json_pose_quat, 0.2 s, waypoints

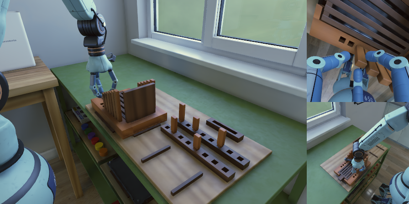R 328 198 125, -1 -6 -100, -2 -100 6, 33, tips 0 -24 147, 21 12 146, -21 12 146. Base. Camera 72 -510 466, 51 72 -47, 81 -58 -2
{"arm": {"position": [0.328, 0.198, 0.125], "rotation": [0.030, 0.999, -0.010, -0.002], "gripper": 0.033, "thumb": [0.000, -0.024, 0.147], "index": [0.021, 0.012, 0.146], "middle": [-0.021, 0.012, 0.146]}, "base": [0.000, 0.000, 0.000]}

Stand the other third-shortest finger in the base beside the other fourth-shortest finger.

{"arm": {"position": [0.355, 0.166, 0.185], "index": [0.021, 0.013, 0.146], "middle": [-0.021, 0.013, 0.146]}, "base": [0.001, 0.000, 0.000]}
